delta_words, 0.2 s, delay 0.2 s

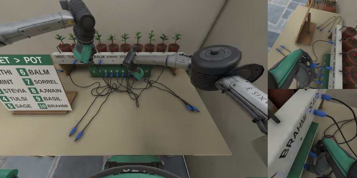R 1 460 511, -39 81 43, 90 43 0, 14, tips 17 26 106, 17 67 108, 7 44 66, -10 43 58, -22 41 53. L -218 261 431, 12 76 64, 74 -50 45, 2, tips 17 -34 106, 19 -57 108, 7 -45 63, -10 -43 56, -22 -42 51. Base. Head 0 43. Camera 491, 0 77 64, 100 0 0

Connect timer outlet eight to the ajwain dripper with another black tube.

R right 2 up 4 near 2 open 1t500499500i499501499m499500507r500498506l500499505 L right 0 close 2t501490495i502512493m500500500r500500500l500500500 B500500500
